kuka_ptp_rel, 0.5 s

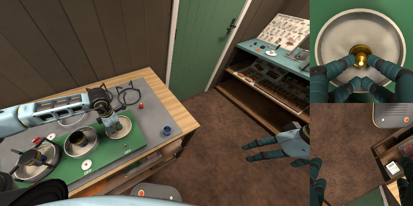R joints 94 108 -84 144 -83 96 127, 274 -348 219, -1 0 -100, 0 100 0, 112, tips 19 -66 131, 19 66 131, -19 66 131, -19 -66 131. L joints 62 67 -81 121 -108 81 -81, 384 247 70, 0 -1 -100, -72 -69 1, 13, tips 19 14 130, 19 -15 131, -19 -6 127, -19 7 127. Torso joints 736. Base. Camera 129 9 612, 63 7 -77, 11 -99 0

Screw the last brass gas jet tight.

R: PTP_REL {A1 0.02, A2 -0.10, A3 0.03, A4 -0.08, A5 0.05, A6 0.05, A7 0.03}
L: PTP_REL {A1 3.52, A2 -2.31, A3 -2.64, A4 -4.35, A5 1.43, A6 -0.44, A7 -59.84}
L: GRIP(0.0)
L: SET_thumb({thumb_x -0.3, thumb_y 1.8, thumb_z 1.5})
L: SET_index({index_x 1.0, index_y -1.0, index_z 0.8})
L: SET_middle({middle_x 0.0, middle_y -2.1, middle_z 1.5})
L: SET_ring({ring_x 0.0, ring_y 2.2, ring_z 1.9})
